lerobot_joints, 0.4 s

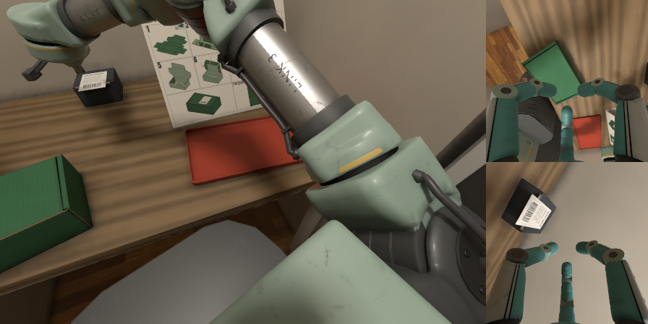R joints 120 1 -130 67 -137 51 -98, 794 -16 1011, 94 0 -35, 35 0 94, 32, tips 0 -24 146, 21 12 147, -21 12 146. L joints 130 18 -120 35 -114 146 -46, 578 266 1099, 0 0 -100, 100 -3 0, 35, tips 0 26 133, 22 -12 133, -22 -13 133. Torso joints 175. Base. Head -36 49. Camera 90 -45 1208, 53 -39 -75, -59 -81 0
{"right_j1.pos": 119.7, "right_j2.pos": 1.0, "right_j3.pos": -130.2, "right_j4.pos": 66.5, "right_j5.pos": -137.4, "right_j6.pos": 51.4, "right_j7.pos": -98.2, "right_grip.pos": 23, "right_thumb_x.pos": 0.0, "right_thumb_y.pos": -24.0, "right_thumb_z.pos": 146.4, "right_index_x.pos": 21.1, "right_index_y.pos": 12.1, "right_index_z.pos": 146.8, "right_middle_x.pos": -20.8, "right_middle_y.pos": 11.7, "right_middle_z.pos": 146.3, "left_j1.pos": 130.1, "left_j2.pos": 17.9, "left_j3.pos": -120.0, "left_j4.pos": 35.4, "left_j5.pos": -113.7, "left_j6.pos": 145.9, "left_j7.pos": -45.9, "left_grip.pos": 25, "left_thumb_x.pos": 0.0, "left_thumb_y.pos": 25.6, "left_thumb_z.pos": 133.1, "left_index_x.pos": 21.9, "left_index_y.pos": -12.4, "left_index_z.pos": 132.7, "left_middle_x.pos": -22.5, "left_middle_y.pos": -13.0, "left_middle_z.pos": 132.8, "t1.pos": 175.1, "forward.pos": 0.0, "left.pos": 0.0, "turn_left.pos": 0.0, "pan.pos": -36.0, "tilt.pos": 48.5}

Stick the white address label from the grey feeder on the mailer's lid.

{"right_j1.pos": 119.5, "right_j2.pos": 1.0, "right_j3.pos": -130.4, "right_j4.pos": 66.8, "right_j5.pos": -137.8, "right_j6.pos": 51.4, "right_j7.pos": -97.7, "right_grip.pos": 23, "right_thumb_x.pos": 0.0, "right_thumb_y.pos": -23.7, "right_thumb_z.pos": 146.4, "right_index_x.pos": 20.7, "right_index_y.pos": 12.4, "right_index_z.pos": 146.8, "right_middle_x.pos": -21.1, "right_middle_y.pos": 11.8, "right_middle_z.pos": 146.4, "left_j1.pos": 129.9, "left_j2.pos": 18.4, "left_j3.pos": -118.9, "left_j4.pos": 36.3, "left_j5.pos": -114.2, "left_j6.pos": 145.6, "left_j7.pos": -45.0, "left_grip.pos": 25, "left_thumb_x.pos": 0.0, "left_thumb_y.pos": 25.4, "left_thumb_z.pos": 133.0, "left_index_x.pos": 21.8, "left_index_y.pos": -12.4, "left_index_z.pos": 132.1, "left_middle_x.pos": -22.8, "left_middle_y.pos": -13.1, "left_middle_z.pos": 132.9, "t1.pos": 133.9, "forward.pos": 0.0, "left.pos": -0.1, "turn_left.pos": 0.0, "pan.pos": -35.9, "tilt.pos": 48.6}
